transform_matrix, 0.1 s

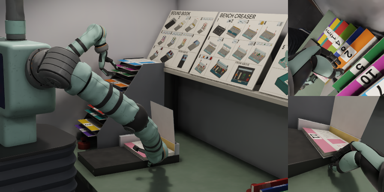R 548 -11 846, 3 58 -81, 89 35 29, 5, tips 13 30 105, 18 48 106, 3 48 105. L 605 342 1191, 82 -16 -55, 54 -12 83, 12, tips 13 -27 105, 18 -51 105, 3 -52 105. Base. Camera -561 -1433 1507, 59 78 -20, 80 -60 0
right matrix: -0.454 0.890 0.034 0.548 0.734 0.352 0.581 -0.011 0.505 0.289 -0.814 0.846; gripper: 0.005; thumb: 0.013 0.030 0.105; index: 0.018 0.048 0.106; middle: 0.003 0.048 0.105
left matrix: 0.197 0.539 0.819 0.605 0.980 -0.118 -0.158 0.342 0.011 0.834 -0.551 1.191; gripper: 0.012; thumb: 0.013 -0.027 0.105; index: 0.018 -0.051 0.105; middle: 0.003 -0.052 0.105
base: 0.000 0.000 0.000

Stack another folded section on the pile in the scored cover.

right matrix: -0.456 0.890 0.031 0.548 0.732 0.355 0.581 -0.007 0.506 0.287 -0.813 0.847; gripper: 0.010; index: 0.020 0.058 0.107; middle: 0.003 0.049 0.105
left matrix: 0.188 0.546 0.816 0.627 0.982 -0.113 -0.151 0.364 0.009 0.830 -0.557 1.198; thumb: 0.012 -0.028 0.104
